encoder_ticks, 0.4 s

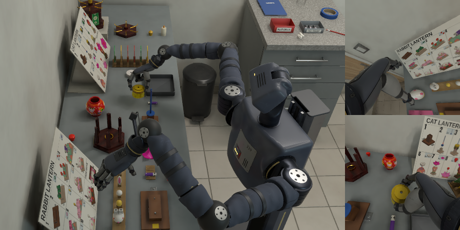R joints 85 117 -102 82 133 -42 -17, 313 -682 88, 24 40 -88, 86 -51 0, 53, tips 16 13 124, 24 80 125, 6 81 125, -9 40 59, -21 40 54. L joints 99 13 -65 79 59 -101 57, 610 19 342, 0 0 -100, -100 0 0, 96, tips 15 12 123, 21 -106 124, 4 -106 125, -13 -107 122, -28 -104 102. Torso joints 630. Base. Camera 804 872 1429, -30 -67 -68, -93 35 6
3017,3379,887,2986,3566,1571,1852,53,16,13,124,24,80,125,6,81,125,-9,40,59,-21,40,54,3173,2197,1312,2950,2721,898,2697,96,15,12,123,21,-106,124,4,-106,125,-13,-107,122,-28,-104,102,630,0,0,2048

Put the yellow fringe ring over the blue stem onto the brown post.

2989,3399,1062,3036,3547,1363,1834,38,16,31,122,23,72,125,6,70,123,-10,41,57,-21,41,52,3173,2197,1312,2951,2721,898,2697,96,15,12,123,21,-106,124,4,-106,125,-13,-107,122,-28,-104,102,630,0,0,2048
